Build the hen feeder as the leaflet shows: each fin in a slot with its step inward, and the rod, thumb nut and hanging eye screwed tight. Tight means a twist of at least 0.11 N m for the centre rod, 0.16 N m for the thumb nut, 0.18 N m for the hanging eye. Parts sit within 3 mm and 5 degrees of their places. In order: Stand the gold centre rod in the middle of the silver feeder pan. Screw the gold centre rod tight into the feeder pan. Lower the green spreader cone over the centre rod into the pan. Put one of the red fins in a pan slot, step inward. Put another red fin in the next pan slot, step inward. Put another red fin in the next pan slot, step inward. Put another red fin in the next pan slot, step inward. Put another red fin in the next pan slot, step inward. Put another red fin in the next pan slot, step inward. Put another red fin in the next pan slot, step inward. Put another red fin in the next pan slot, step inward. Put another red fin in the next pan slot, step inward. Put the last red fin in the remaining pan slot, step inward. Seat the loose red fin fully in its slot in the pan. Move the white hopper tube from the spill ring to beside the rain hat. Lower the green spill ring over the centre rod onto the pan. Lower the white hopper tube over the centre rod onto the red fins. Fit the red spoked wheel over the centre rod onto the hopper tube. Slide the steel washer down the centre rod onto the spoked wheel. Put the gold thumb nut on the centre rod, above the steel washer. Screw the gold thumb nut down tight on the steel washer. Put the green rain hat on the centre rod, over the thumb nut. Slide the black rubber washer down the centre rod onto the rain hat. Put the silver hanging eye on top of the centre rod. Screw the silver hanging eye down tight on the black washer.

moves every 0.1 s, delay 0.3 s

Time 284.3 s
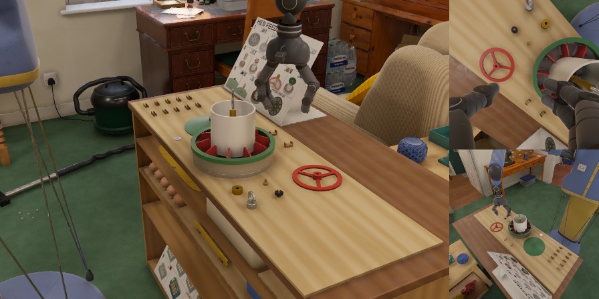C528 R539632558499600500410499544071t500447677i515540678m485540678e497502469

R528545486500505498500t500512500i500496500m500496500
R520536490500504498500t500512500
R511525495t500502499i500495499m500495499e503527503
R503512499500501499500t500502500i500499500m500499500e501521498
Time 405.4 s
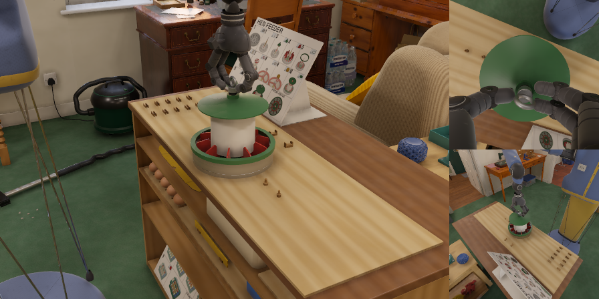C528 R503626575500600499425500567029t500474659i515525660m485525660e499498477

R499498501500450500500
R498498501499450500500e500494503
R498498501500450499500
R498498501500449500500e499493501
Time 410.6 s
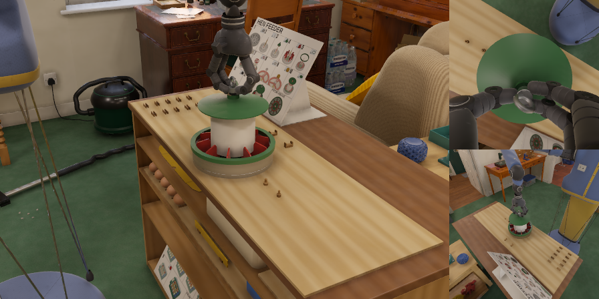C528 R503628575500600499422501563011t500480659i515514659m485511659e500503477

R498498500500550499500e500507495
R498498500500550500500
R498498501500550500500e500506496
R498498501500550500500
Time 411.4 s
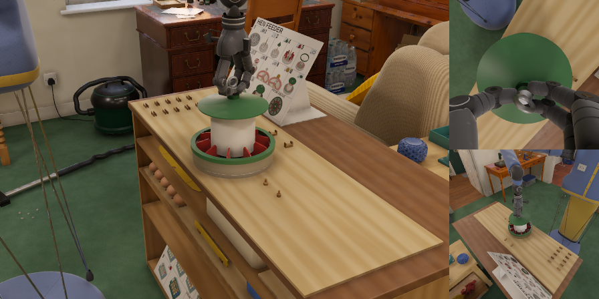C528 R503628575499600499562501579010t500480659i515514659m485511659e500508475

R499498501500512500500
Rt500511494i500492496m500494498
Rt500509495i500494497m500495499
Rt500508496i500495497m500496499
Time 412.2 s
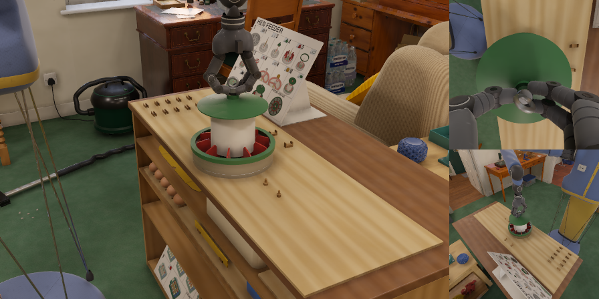C528 R503628575500600500594500535011t500480659i515515659m485511660e500510474

R498499501500476500500t500496499i500504499m500504499
R498498500500461500500t500492501i500508500m500513500
R499498500500453500500t500496499m500514500e499495501
R499499500499452500500t500500499m500510501
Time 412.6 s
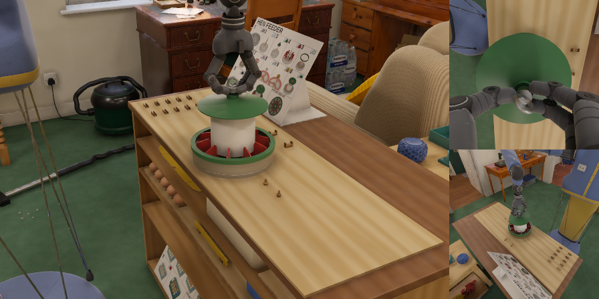C528 R503628575500600500589500546017t500476659i515517660m485514660e500505475

R499499501499451500500t500502499m500502500
R498498501500451500500t500502500e499495499
R498498500500452500500m500498500
R498498500500452500500
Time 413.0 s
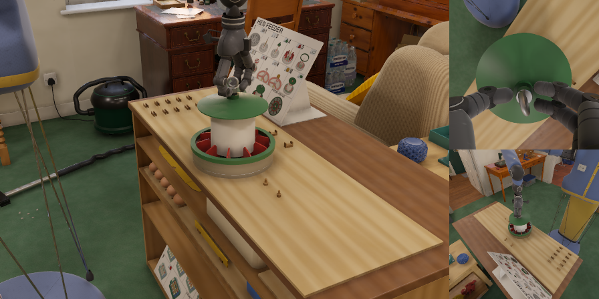C528 R503628575500600499541501591031t500472658i515524660m485527660e500503476

R499499501500452500500e500497502
R499499501500452500500
R499498500500453500500
R498499500500453500500
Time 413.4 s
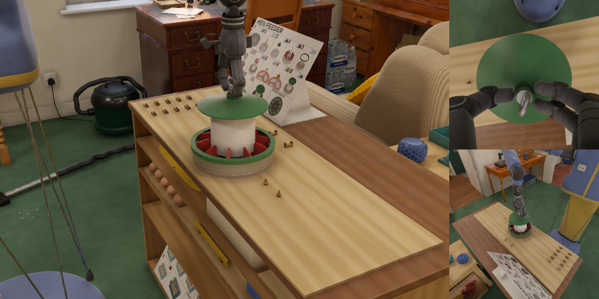C528 R503628575500600499472500596029t500473659i515525660m485525660e500501477

R498498500500453500500
R498499501500452499500
R499498501500452499500e499496501
R499499501499451500500
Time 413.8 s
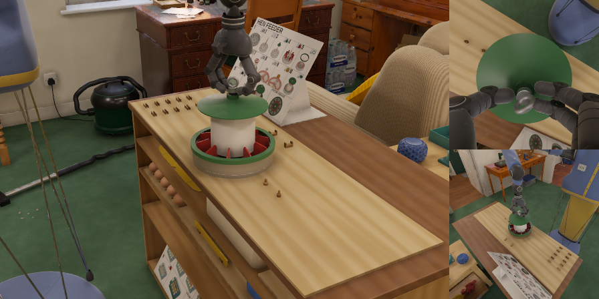C528 R503628575500600499417500555029t500473659i515525660m485525660e500499477

R499498501499451500500
R499498500500452500500e499496500
R498498500500452500500
R498498500500452500500e498492501
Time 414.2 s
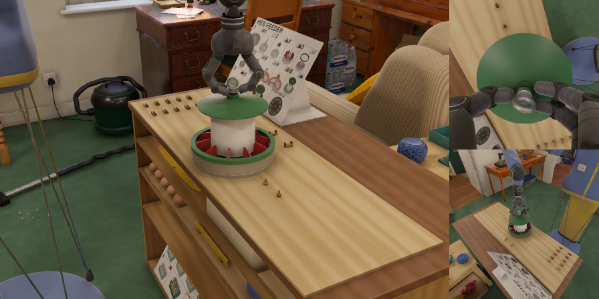C528 R503628575500600499401500487029t500473659i515525660m485525660e500497479

R498499500500452500500
R499499501500452500500
R499499500500452500500e499495502
R499499500500452500500
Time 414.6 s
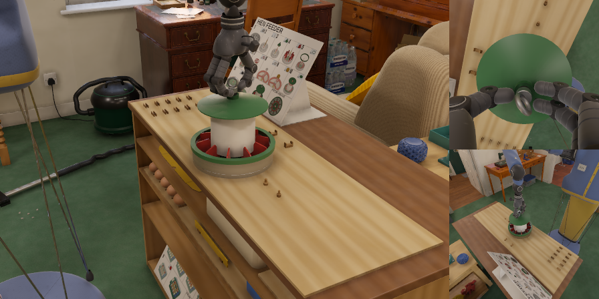C528 R503628575500600499433500426029t500473659i515525660m485525660e499494480

R498498501500451500500
R498499500499452500500e499493503
R499498500500452500500
R499498501500452500500
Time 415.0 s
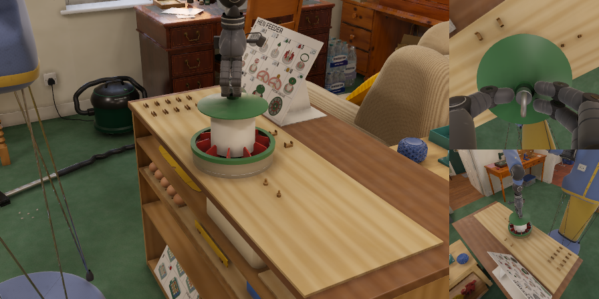C528 R503628575500600500497500400029t500473659i515525660m485525660e499491481

R498499500500451500500e499494503
R499498501500451500500
R499498501500452500500
R498499500500452500500e498493504
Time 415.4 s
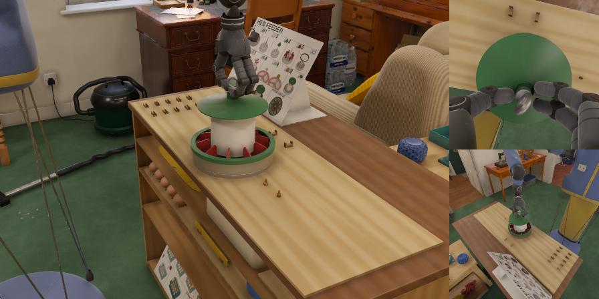C528 R503628575500600500563500422029t500473659i515525660m485525660e498488482

R498498500500466500500
R499498501500485500500
hold
hold
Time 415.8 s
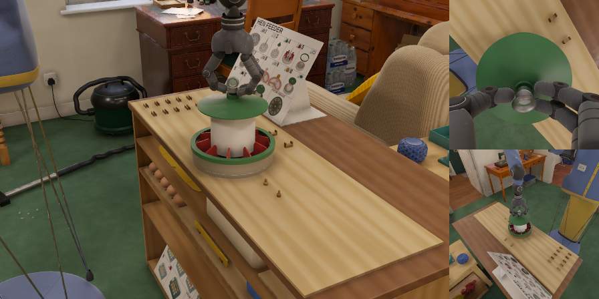C528 R503628575500600500598500480029t500473659i515525660m485525660e497484484

Rt500501500i500499500m500499500e502509496
R498498501500502500500t500505500i500495500m500495500
Re501508495
R499498500500502500500t500504500i500495500m500495500
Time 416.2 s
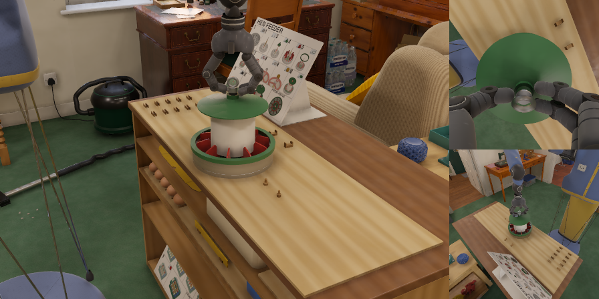C528 R503628575500600500599500487029t500473659i515525660m485525660e497483485

Rt500498500i500495500m500495500
R499498501499503500500i500495500m500495500
R499499501499507500500i500495500m500495500
R499498501500513500500i500495500m500495500
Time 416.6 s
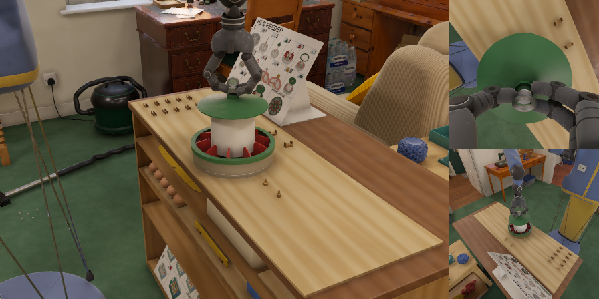C528 R503628575500600500599500484020t500477659i515519660m485520660e498486483

R498498500500528499500i500495500m500495500
R498499500500542499500i500499500m500495500
R498499501500548500500t500506498i500498498m500498498e502511494
R498499501500550500500t500510496i500495497m500495496
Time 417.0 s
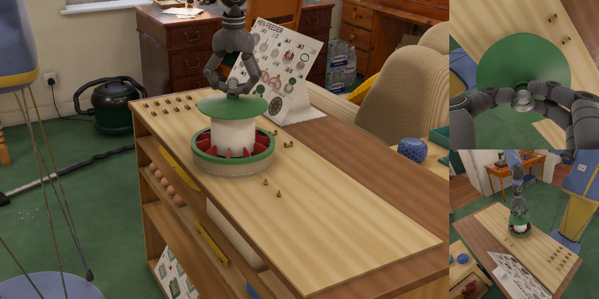C528 R504628575500600500595500469017t500475659i515514660m485514660e498486483

R498498501500550499500t500514494i500492495m500492494e501508495
R498498501500550499500m500491495
R499498500500551499500t500512494i500490495m500489495
R499498500500550500500e501509494
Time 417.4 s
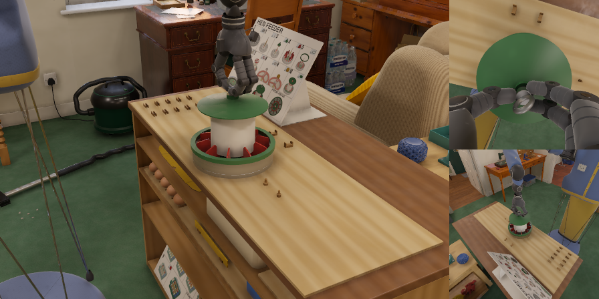C528 R503628575500600499553500415013t500478658i515513659m485513660e499490481

R499498500500549500500
R499497501500549499500e501507496
R499497501500550499500
R499498501500550500500e501509495
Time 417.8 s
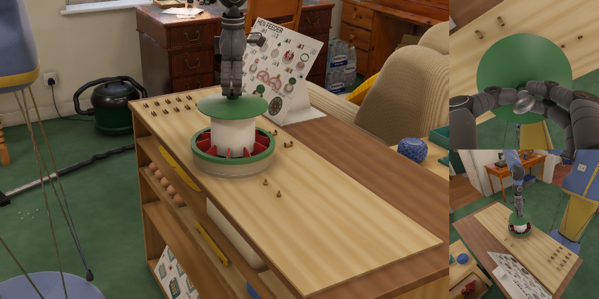C528 R503628575500600499482499402011t500479658i515512659m485513660e499493480

R499498500500550500500
R499498501500550499500e501508496
R499498501500550499500
R499498501500550499500e500505495
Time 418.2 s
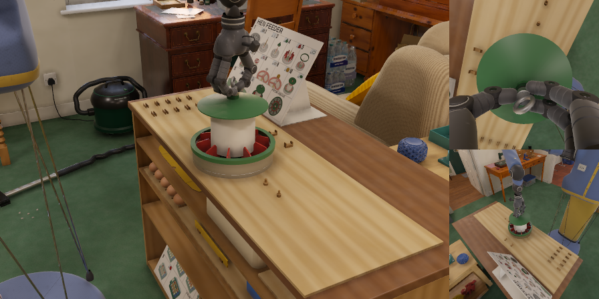C528 R503628575500600499421499439011t500479658i515512660m485513660e499497479

R499498501500550500500
R499498501500550500500
R499498500500550500500e500507496
R499498501500550499500
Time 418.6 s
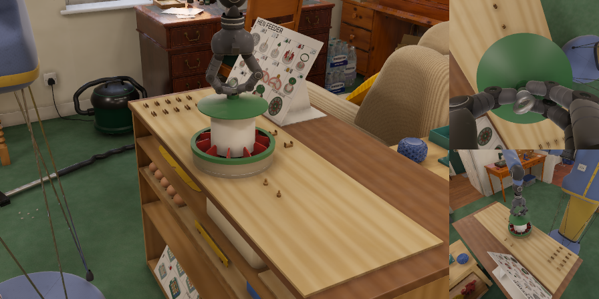C528 R503628575500600499400500508011t500479658i515512660m485513660e500499478

R499498501500550499500
R499498500500551500500e500507496
R499498500500550500500
R499498501500550500500
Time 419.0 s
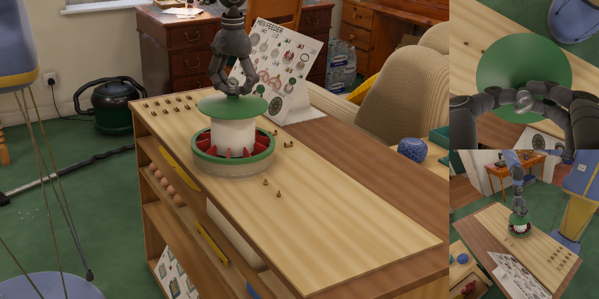C528 R503628575500600499431501572011t500479658i515512660m485513660e500502477

R499498501500550500500e500507496
R499498500500550500500
R499498500500550500500e500507498
R499498500500550500500
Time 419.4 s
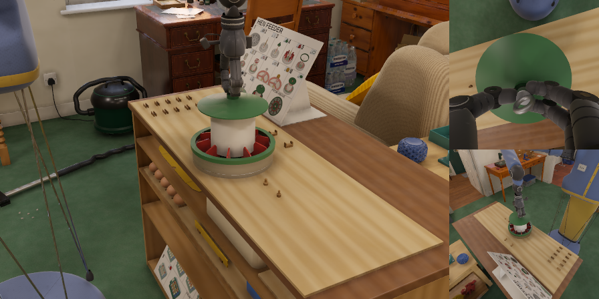C528 R503628575500600499497501600011t500479658i515512659m485513660e500505476

R499498500500550500500e500507498
R499498500500550500500
R499498500500544500500e500506497
R499498500500526500500
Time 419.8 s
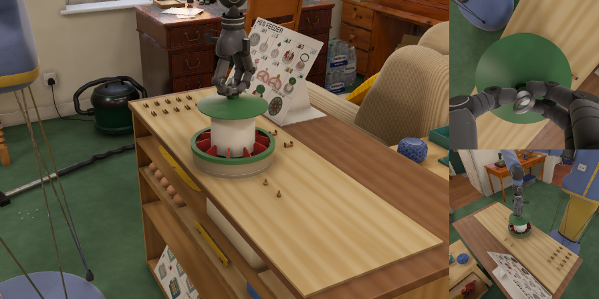C528 R503628575500600499565501576011t500479658i515512659m485513660e500507475

hold
R499498500500501500500
hold
hold
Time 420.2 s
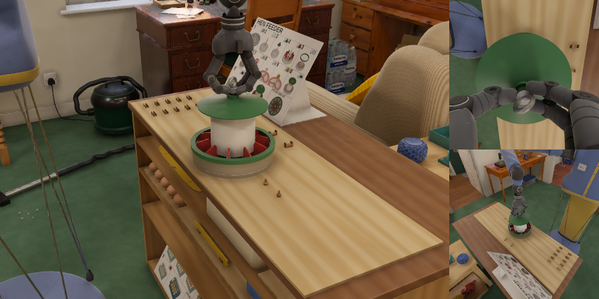C528 R503628575500600499594500535011t500479658i515512659m485513660e501509475

R499498500500498500500t500508496i500494497m500493497e499496500
R499498500500497500500t500502499i500498499m500498499e498490499
R499498500500495500500t500499500i500501500m500501500e498488500
R499498500500490500500t500498500i500502500m500503500e499491502
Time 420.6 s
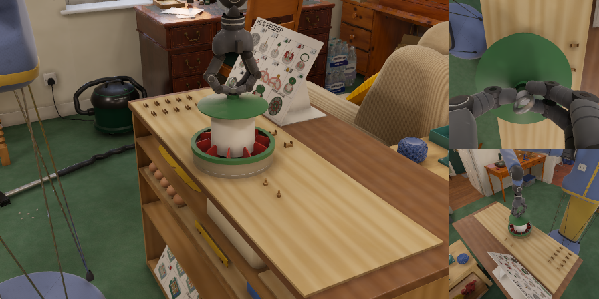C528 R503628575500600499594500535011t500479658i515512659m485513660e501509474

R499498500500475500500t500497500i500503500m500504500
R498499500500460500500t500496500i500507500m500507500e499495501
R498499500500453501500t500493501i500512500m500510500
R498498501500451501500t500496500i500511500e499494501
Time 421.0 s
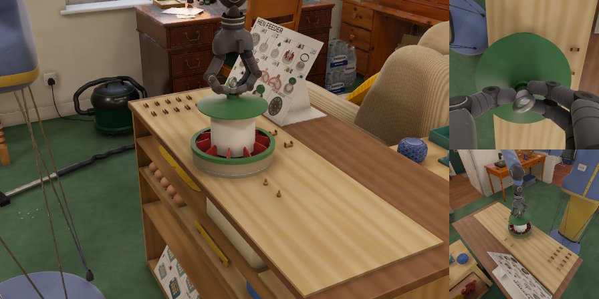C528 R503628575500600499589500545016t500476659i515514660m485515660e500505476

R499498501500451500500t500501500i500506500
R499498501500451499500i500501500e499494502
R498499501500452500500
R498498501500453500500e499495502
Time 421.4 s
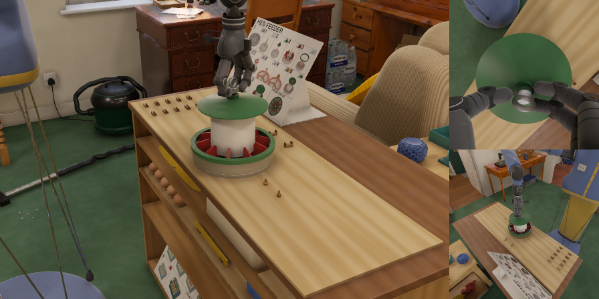C528 R503628575499600499541501591032t500471659i515525660m485524660e500502476

R499498500499453500500e500501498
R499498500499453500500
R498499500500452500500
R499499501500452500500e500497500
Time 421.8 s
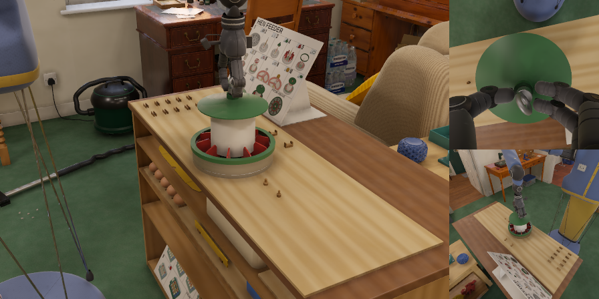C528 R503628575500600499473501596030t500473659i515525660m485525660e500499478

R498499500500452500500
R498498501500452500500e499493502
R498499500500452500500
R499498501500451500500
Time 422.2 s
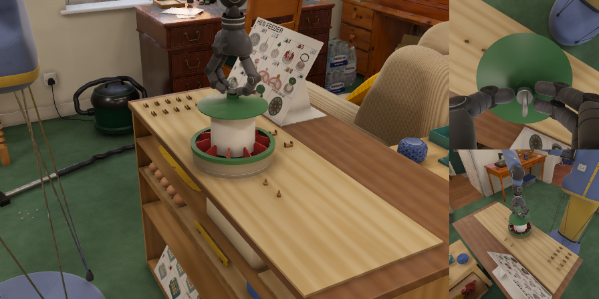C528 R503628575500600499417500555029t500474659i515525660m485525660e500499478

R499498500500452500500e499495501
R499498500500452500500
R498498501500451500500e499494502
R498499501500451500500
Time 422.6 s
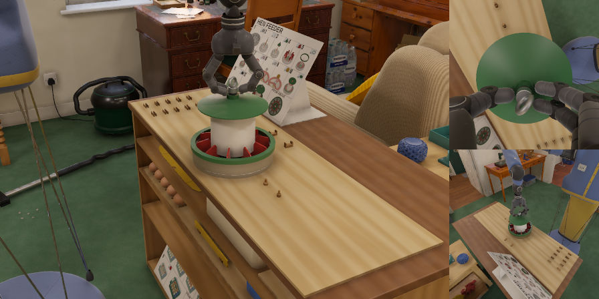C528 R503628575500600499401500488029t500474659i515525660m485525660e499496479

R499498500500452499500e498493502
R499499500500452500500
R498498501500452500500
R498499500500452500500e499494502
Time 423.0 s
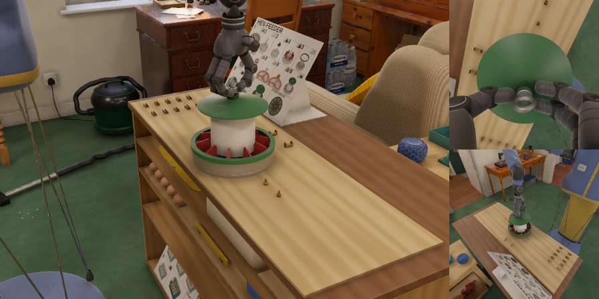C528 R503628575500600499433499426029t500474659i515525660m485525660e499493480

R499499500500452500500
R499498501500452500500
R498499500500452500500e498493503
R499498500500451500500
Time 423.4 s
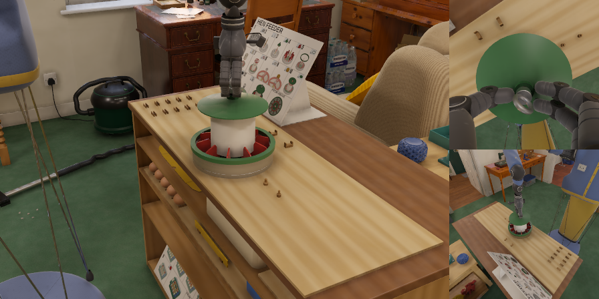C528 R503628575500600500497500400029t500474659i515525660m485525660e498490481

R499498501500452500500
R499498501500452500500
R498499500500452500500e499493504
R498499500500452500500
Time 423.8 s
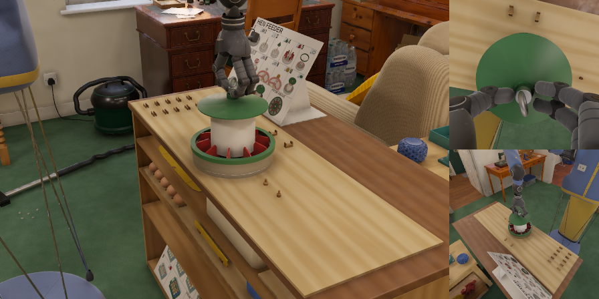C528 R503628575500600500563500422029t500474659i515525660m485525660e498486483

R498498501500466500500
R499498501500484500500
hold
hold
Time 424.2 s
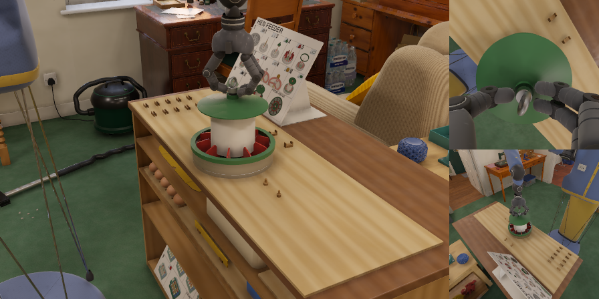C528 R503628575500600500598500480029t500474659i515525660m485525660e497483485

hold
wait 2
R497498500
hold
hold
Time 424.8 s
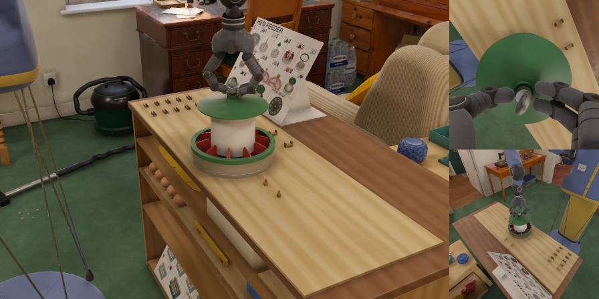C528 R503628575500600500599500486029t500474659i515525660m485525660e497482485

R499499501
hold
Rt500505500i500495500m500495500
R499499500500501500500e501506497
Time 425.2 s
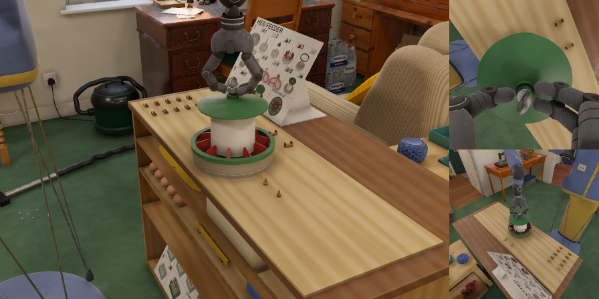C528 R503628575500600500599500486029t500474659i515525660m485525660e497482485

Ri500495500m500495500e502512494
R499498500500502500500t500499500i500495500m500495500e502514493
Rt500498500i500495500m500495500e502514493
R499499501500502499500i500495500m500495500e502514493
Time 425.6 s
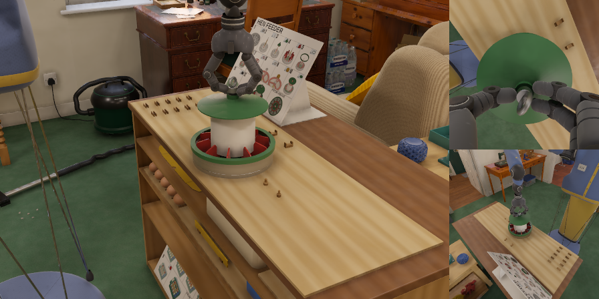C528 R503628575500600500599500485022t500477659i515521660m485521660e497483485

R499499501500503499500i500495500m500495500e502514493
R499499501500507500500i500495500m500495500e503518492
R499498501500516500500i500495500m500495500
R499498501500531500500t500503499i500499499m500499499
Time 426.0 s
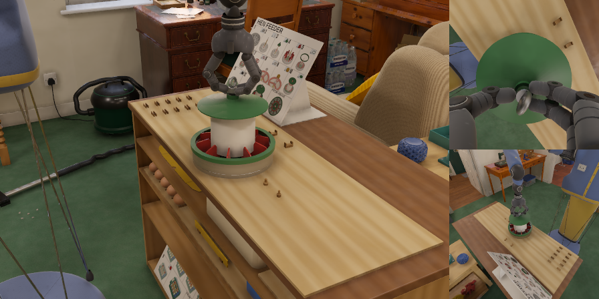C528 R503628575500600500598500483018t500476659i515516660m485516660e498488482

R498499501500543500500t500508497i500497498m500497498
R498499501500549500500t500512494i500494496m500493495e501510496
R498498500500550499500t500513493i500492495m500490494
R498498500500550499500t500512494
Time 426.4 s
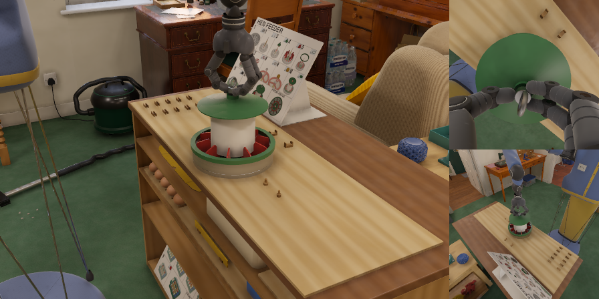C528 R504628575500600500588500452015t500476659i515513660m485513661e499493480

R499498500500550500500t500513494i500491496m500489495e500507496
R499497500500550500500
R499497501500550500500
R499498501500550499500e501508496
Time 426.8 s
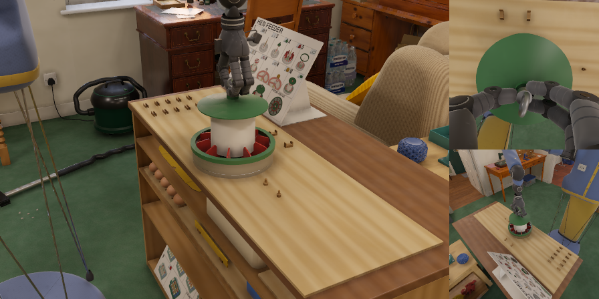C528 R503628575500600500533500405011t500479658i515512659m485513659e499497478

R499498501500550499500
R499498501500549500500e500505496
R499498500501549500500e499501499
R499498500500547499500
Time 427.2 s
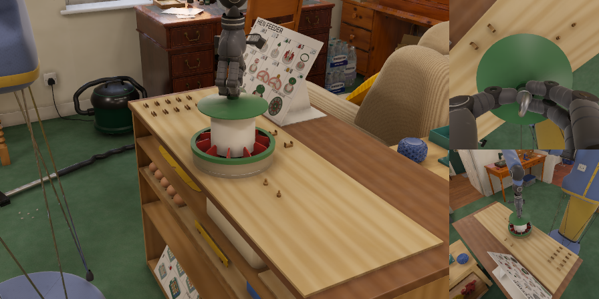C528 R503628575500600499462499408011t500479659i515512660m485513660e500499478

R499498501500547499500e500503497
R499498501500549500500
R499498501500549500500
R499498501500550500500e501508496
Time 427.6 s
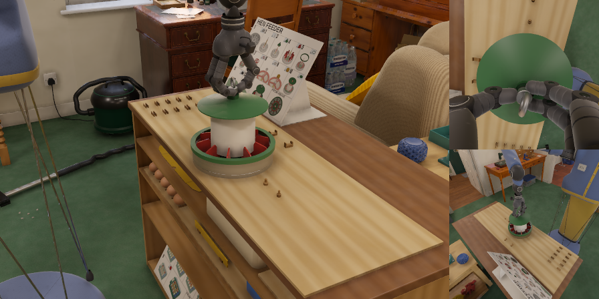C528 R503628575500600499411500455011t500479659i515512660m485513660e500500478

R499498501500550499500
R499498501500550499500e500506497
R499498501500550499500
R499498501500550500500e500506496
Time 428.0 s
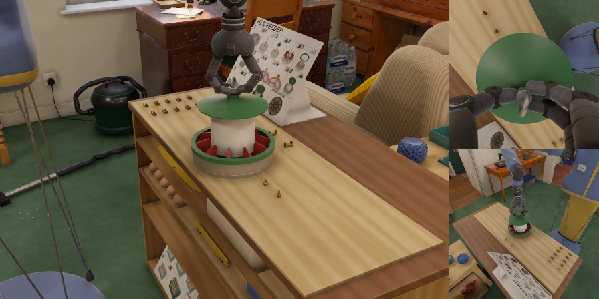C528 R503628575500600499403500526011t500480659i515512660m485513660e500503477

R499498501500550500500
R499498501500550500500e500506497
R499498501500551500500
R499498500500550500500
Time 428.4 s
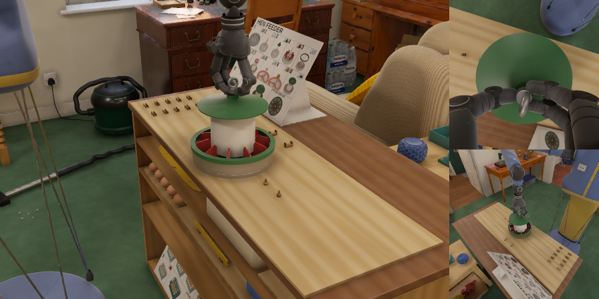C528 R503628575500600499445501583011t500480659i515512660m485513660e500505476

R500498500500550500500e500507498
R500498501500550500500
R499498501500550499500e500506499
R499498500500550500500
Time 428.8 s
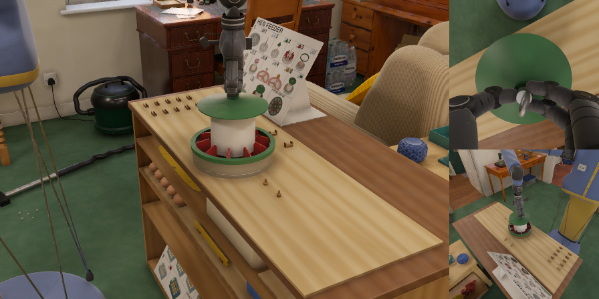C528 R503628575500600500515500599011t500480659i515512660m485513660e500508475

R500498500500550500500e499504497
R500498500500544500500
R499498500500525500500
R499498500500509500500
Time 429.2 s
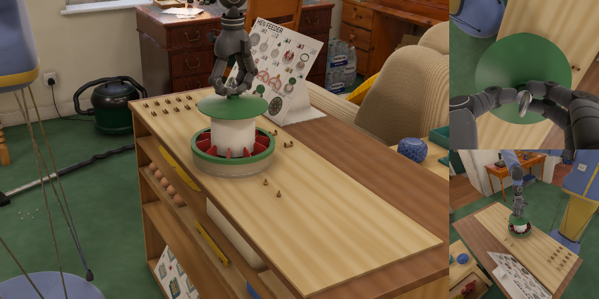C528 R503628575500600500577500563011t500479659i515512660m485513660e500510474

hold
hold
R498498500500500500500
hold
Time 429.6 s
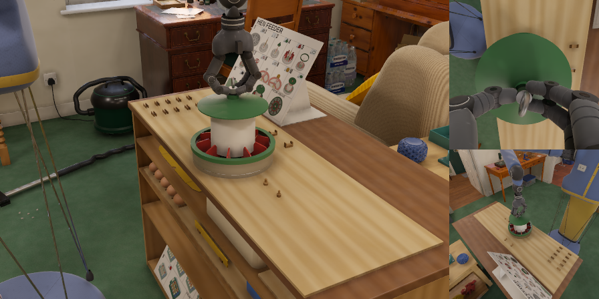C528 R503628575500600500594500535010t500479659i515512660m485513660e500511474

hold
hold
R498498500500500500500
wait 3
R499498500500498500500t500510495i500492496m500490495e499496499
R499498500500497501500t500504498i500497498m500496498e499493501
R499498500500495501500t500499500i500501500m500501500e499491502
R499498500500490500500t500498500i500502500m500502500e499492503
